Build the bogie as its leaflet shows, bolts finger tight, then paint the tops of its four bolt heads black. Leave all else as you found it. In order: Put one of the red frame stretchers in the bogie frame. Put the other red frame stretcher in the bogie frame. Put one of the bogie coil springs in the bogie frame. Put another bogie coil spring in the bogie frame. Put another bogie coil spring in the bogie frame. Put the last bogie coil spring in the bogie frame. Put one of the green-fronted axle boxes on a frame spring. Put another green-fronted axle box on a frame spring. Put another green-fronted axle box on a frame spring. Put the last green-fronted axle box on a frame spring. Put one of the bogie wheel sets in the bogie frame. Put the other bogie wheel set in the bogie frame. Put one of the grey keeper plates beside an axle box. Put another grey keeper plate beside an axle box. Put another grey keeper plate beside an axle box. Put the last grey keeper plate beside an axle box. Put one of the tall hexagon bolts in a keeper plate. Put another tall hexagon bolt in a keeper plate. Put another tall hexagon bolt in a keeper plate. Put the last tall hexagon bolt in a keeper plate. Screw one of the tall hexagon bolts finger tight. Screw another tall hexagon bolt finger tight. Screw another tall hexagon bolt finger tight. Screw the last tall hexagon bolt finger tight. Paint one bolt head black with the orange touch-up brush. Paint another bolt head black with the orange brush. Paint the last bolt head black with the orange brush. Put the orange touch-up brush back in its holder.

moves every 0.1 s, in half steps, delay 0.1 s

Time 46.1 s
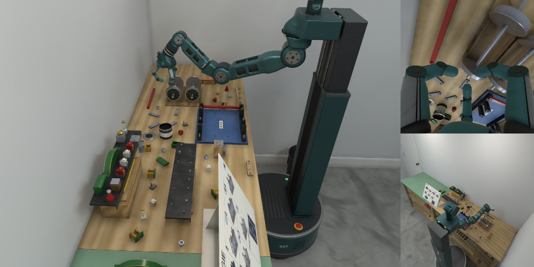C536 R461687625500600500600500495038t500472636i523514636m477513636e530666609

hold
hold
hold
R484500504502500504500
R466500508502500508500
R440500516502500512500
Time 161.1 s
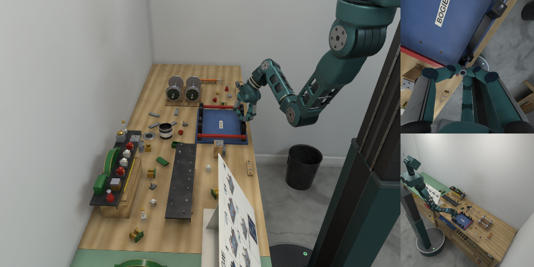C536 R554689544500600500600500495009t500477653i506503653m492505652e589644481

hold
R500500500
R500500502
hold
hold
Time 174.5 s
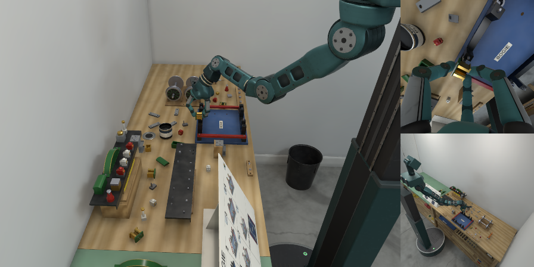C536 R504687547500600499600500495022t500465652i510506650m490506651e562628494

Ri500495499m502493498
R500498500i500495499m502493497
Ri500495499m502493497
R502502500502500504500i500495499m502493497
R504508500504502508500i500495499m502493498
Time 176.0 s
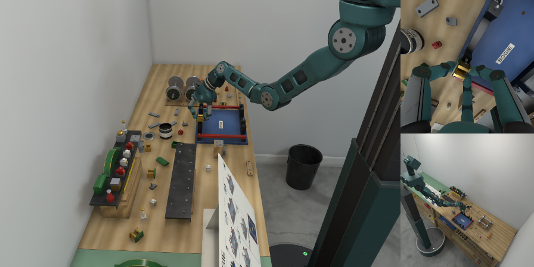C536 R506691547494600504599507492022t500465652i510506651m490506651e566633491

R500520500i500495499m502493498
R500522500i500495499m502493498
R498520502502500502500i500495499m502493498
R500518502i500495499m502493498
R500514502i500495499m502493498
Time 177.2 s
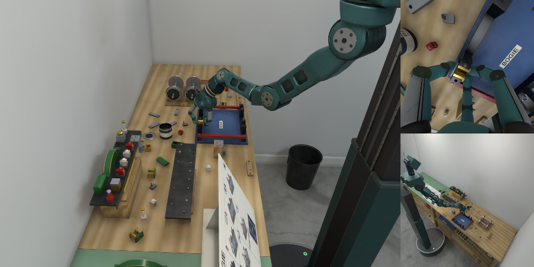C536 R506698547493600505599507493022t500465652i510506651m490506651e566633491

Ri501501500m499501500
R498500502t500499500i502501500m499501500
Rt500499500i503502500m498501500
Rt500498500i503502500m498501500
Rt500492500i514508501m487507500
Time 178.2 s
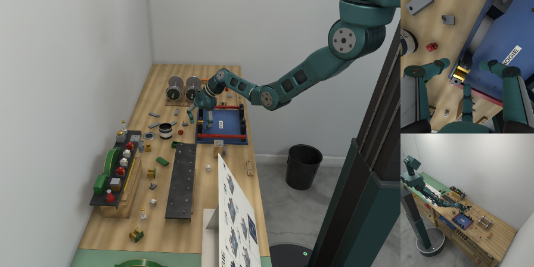C536 R506698548493600505599508492066t500453653i532518652m465520652e566633491

Rt500504500m501499500
Rt500505500
Rt500504500
Rt500503500
R500494500
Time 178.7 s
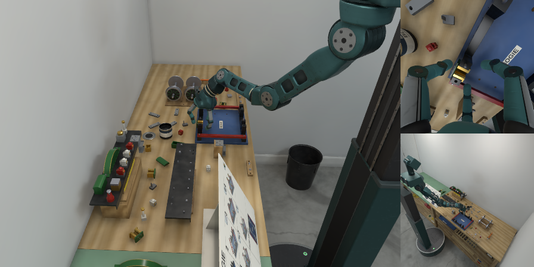C536 R506698548493600505599508492063t500459652i534520652m466520652e566633491

R500486500
R500466500
R502440500
R500438500
R500464498
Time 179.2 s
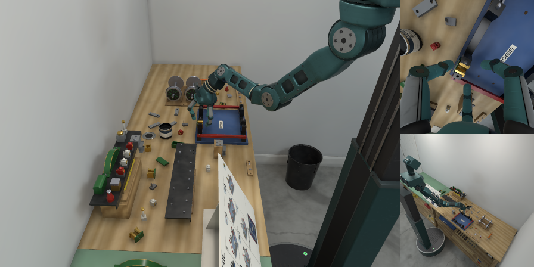C536 R506689548492600505599508492062t500461652i534520652m466520652e567633490

R500490498
hold
hold
R494486490t500502500i498499500m503498500
R483474475498498502500t500506499i494496499m507496499
R465478441498498504500t500501500i499500500m501500500
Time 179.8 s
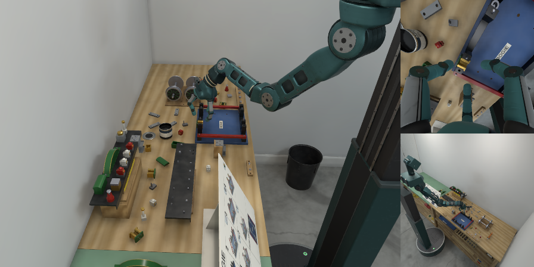C536 R505685546493600505599508492059t500462652i533519652m467519652e566634489

R450490414498498506500t500499500
R439498401498498506500
R437500399498496508500
R440500401498496508500
R440500401498496508500
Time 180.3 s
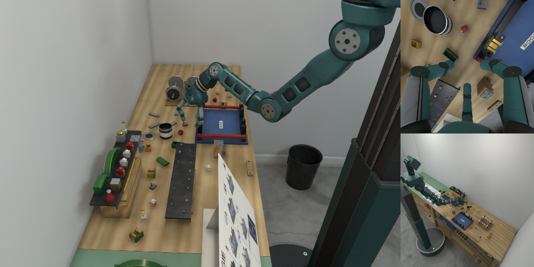C536 R493682527488599504599513495058t500462652i532519652m468519652e565638479

R438500401496496508500
R440500401496496508500
R440500401498496508500
R440500401498496508500
R440502401498498508500
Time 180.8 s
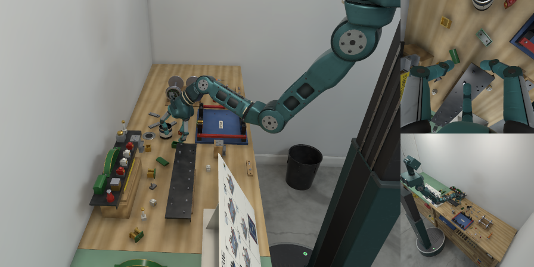C536 R475682499480598501598520498059t500462652i533519652m467519652e561641466

R442508405498498508500
R450532416498498508500
R461558436
R478568465
R491556488
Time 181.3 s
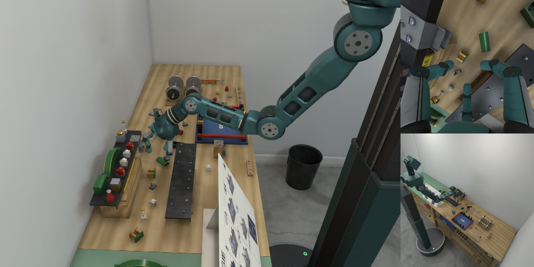C536 R462691478475597500597525499059t500462652i533519652m467519652e557640459

R500532500
R502512502500500502500
hold
hold
hold
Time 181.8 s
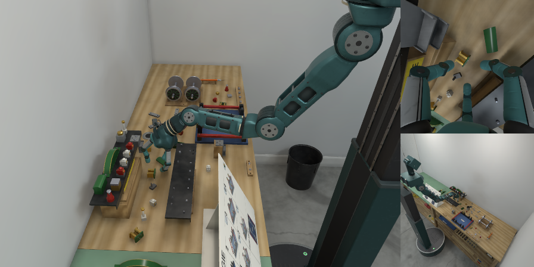C536 R462697478475597500597525499059t500462652i533519652m467519652e557640459

hold
R494516498500504500500
R488534497500510500500
R486544495500514500500
R486542497500512502500
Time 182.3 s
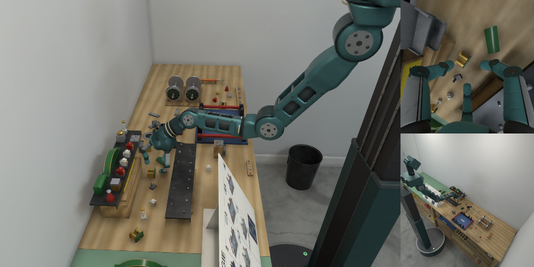C536 R461700478475597501597525496059t500462652i533519652m467519652e556640459

R488532499500508502500
R492524500
R498516500
R500514500
R500512500
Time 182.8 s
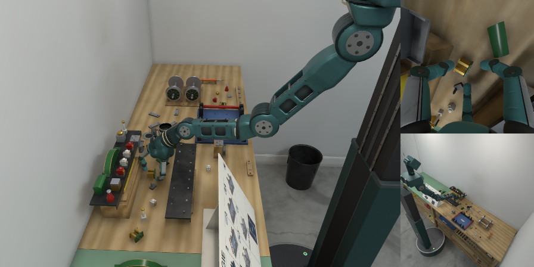C536 R458707477474597502596526490059t500462652i533519652m467519652e552637459

R500512500
R502506500500500498500
R506502500500500494500
R510500500500500490500
R512498499499500488500
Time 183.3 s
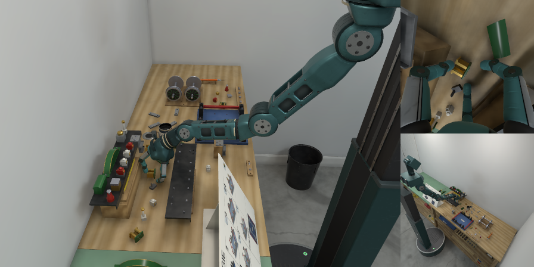C536 R459710477476597502597524490059t500462652i533519652m467519652e550636459

R512498501499498486500
R512498501499496486500
R512500501497494486500
R512500501497494488500
R508500502500494494500
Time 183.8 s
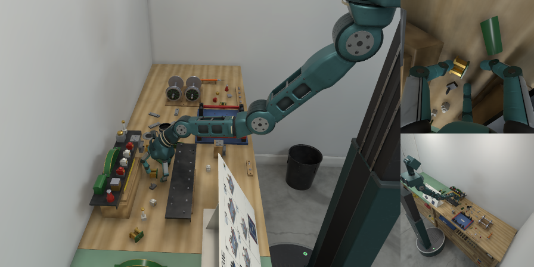C536 R462709477488599500599512493059t500461652i533519652m467519652e548634460

hold
R502500500500500500500
R500498500t500501500
hold
hold
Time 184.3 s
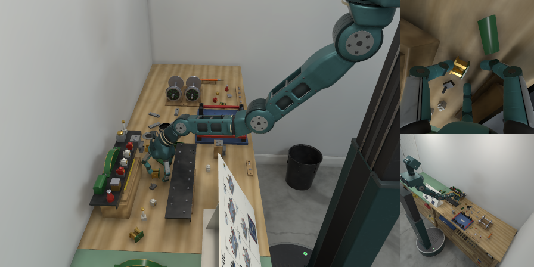C536 R463709477489599500599511494059t500462652i533519652m467519652e548634460

R496498502502496500500
R496498502504492500500
R494500502504490500500
R496502502504490498500
hold
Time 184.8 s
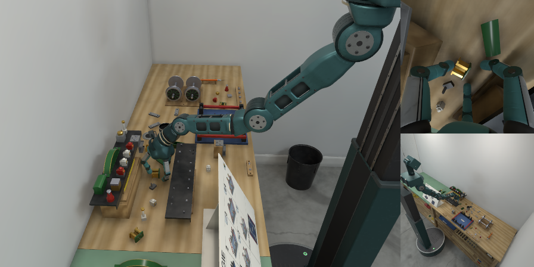C536 R462709478490599502599510501059t500462652i533519652m467519652e546633461

hold
hold
Rt500505500i496498500m504498500
hold
Rt500505500m504498500
Rt500505500i497498500m504498500
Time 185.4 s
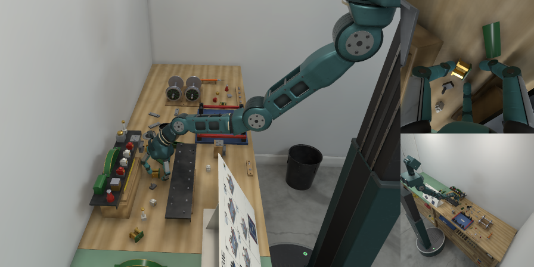C536 R462709478490599502600510502051t500466652i530517652m470517652e546633461

Rt500499500i497498500m504498500
Rt500498500i497498500m504498500
Rt500498500i497498500m504498500
Ri497498501m504498500
Ri497498501m504498500
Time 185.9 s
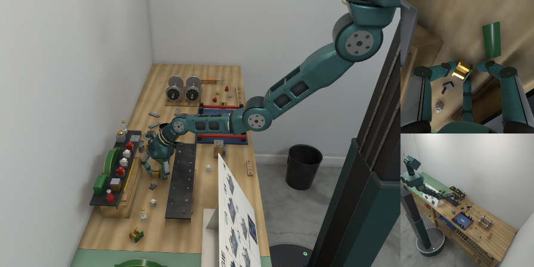C536 R462709478490599502600510502044t500466653i525515652m476514652e546633461

Ri496498500m504498500
Ri495497500m504498500
Ri495497500m504498500
Ri495497500m504498500
Ri495497500m504498500
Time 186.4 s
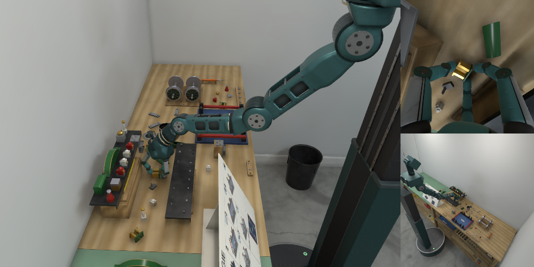C536 R462709478490599502600510502036t500466653i520512653m481511652e546633461

Ri495497500m502499500
Ri495497500m499500500
Ri495497500
Rt500502500i498499499m502499500
hold
